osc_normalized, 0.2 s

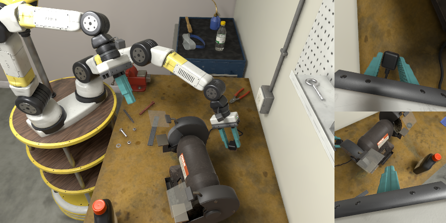R 621 -29 392, 59 -11 -80, 15 -96 24, 0. L 898 274 82, 52 -8 -85, -84 -26 -48, 39. Camera 1117 -438 930, -46 56 -68, 77 63 -1

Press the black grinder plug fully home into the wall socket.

[0.000, 0.001, 0.000, 0.000, 0.000, 0.000, 1.00, -0.033, 0.181, 0.053, -0.061, -0.166, 0.338, 0.46]
